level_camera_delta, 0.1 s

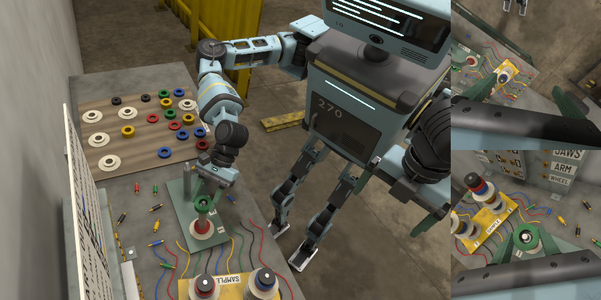R 6 769 494, -31 76 -57, -87 1 49, 49. L 351 496 325, 0 100 0, 69 0 -72, 110. Base. Camera 1755, 6 74 67, 100 -9 0

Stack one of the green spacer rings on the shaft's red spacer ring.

R500527500500500500491 L500500500
